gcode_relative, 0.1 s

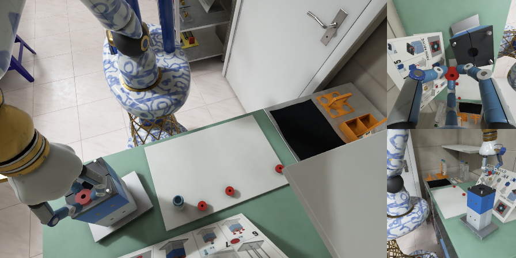R 532 -173 1138, 15 2 -99, -80 59 -11, 21, tips 0 -17 145, 16 10 145, -18 10 146. Base. Camera 671 -16 1535, -46 19 -87, 33 94 3

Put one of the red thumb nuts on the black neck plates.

G91 G1 X-1.1 Y-10.3 Z-8.2 A-0.4 B2.3 C1.0 S18.6
